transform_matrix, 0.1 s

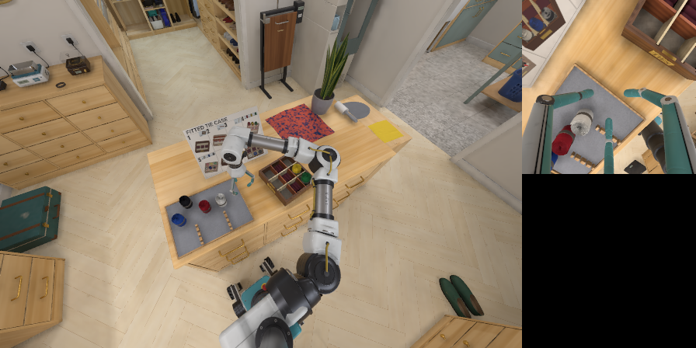R 533 -195 112, 0 0 -100, -100 -5 0, 68, tips 0 -41 200, 34 20 199, -35 20 200. Camera 124 -47 923, 43 -29 -85, -56 -83 0
matrix: 0.046 -0.999 -0.002 0.533 -0.999 -0.046 -0.004 -0.195 0.003 0.002 -1.000 0.112; gripper: 0.068; thumb: 0.000 -0.041 0.200; index: 0.034 0.020 0.199; middle: -0.035 0.020 0.200

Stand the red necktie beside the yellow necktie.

matrix: 0.047 -0.999 0.001 0.546 -0.999 -0.047 0.001 -0.120 -0.001 -0.001 -1.000 0.112; thumb: 0.000 -0.040 0.199; index: 0.035 0.020 0.199; middle: -0.035 0.020 0.199
